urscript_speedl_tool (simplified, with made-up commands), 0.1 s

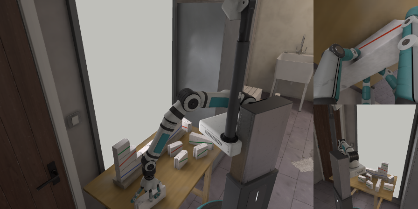R -67 1061 913, 0 100 0, 67 0 -74, 45, tips 0 -31 146, 105 -35 136, 16 26 146, -17 26 146, -107 -35 134. Base. Camera 1141, -1 45 89, 100 3 0

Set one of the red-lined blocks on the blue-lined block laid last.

speedl(in_tool([-0.001, 0.001, -0.045, 0.00, 0.00, 0.00]), a=5)
rq_move(206)
set_thumb([0.000, 0.013, -0.007])
set_index([0.000, 0.000, 0.000])
set_middle([-0.008, -0.015, -0.006])
set_ring([0.007, -0.010, -0.006])
set_little([0.013, 0.004, 0.014])
set_base([0.000, 0.000, 0.00])
